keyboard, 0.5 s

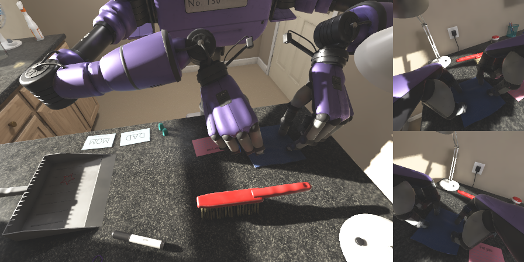R 150 488 422, 37 93 6, 13 1 -99, 10, tips 28 58 215, 33 112 217, 6 76 127, -17 70 113, -37 69 102. L 273 487 437, -37 93 -3, -13 -2 99, 19, tips 27 -51 217, 33 -116 219, 6 -76 129, -17 -70 115, -37 -69 104. Camera 1423, -5 70 71, 100 7 0

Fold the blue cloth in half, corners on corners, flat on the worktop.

R> d1 f2 x10 thumb 0 -2 2 index -4 3 2 middle 3 0 -9 ring 0 1 -8 little 1 2 -6 L> a1 f3 x17 thumb 1 -3 0 index -3 3 0 middle 2 1 -9 ring 0 0 -8 little 1 -2 -7
